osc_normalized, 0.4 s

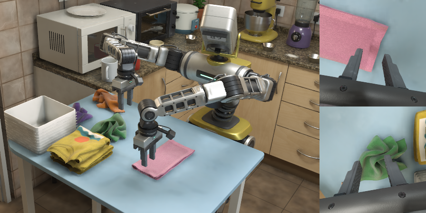R 401 -202 151, 0 0 -100, 100 3 0, 42. L 539 36 65, -9 -1 -100, 99 6 -9, 38. Base. Camera 1507 774 906, -72 -52 -46, -61 79 6

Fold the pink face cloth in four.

[0.000, 0.000, 0.000, 0.000, 0.000, 0.000, 0.24, 0.002, -0.004, -0.183, 0.006, 0.039, -0.029, 0.31, 0.000, 0.000, 0.000]
